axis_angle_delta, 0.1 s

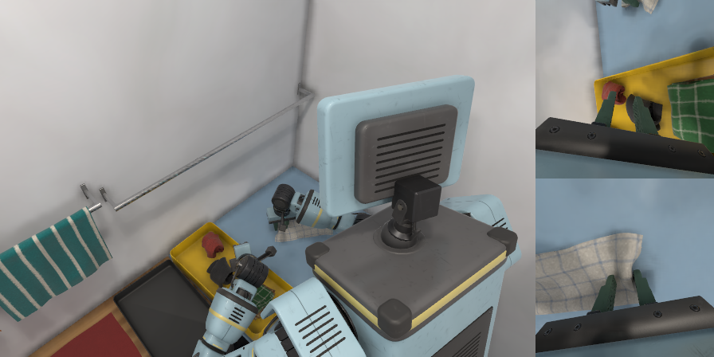R 553 -44 14, 10 -7 -99, 32 95 -4, 31. L 451 193 127, 71 -16 -68, -67 14 -73, 30. Base. Camera -122 456 1099, 60 -39 -70, -52 -85 2

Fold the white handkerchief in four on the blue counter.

right position: -0.1 -0.5 -0.3; rotation: -0.67 0.74 -0.07 0.5; gripper: 2.8
left position: 0.0 0.0 0.0
base: 0.0 0.0 0.0
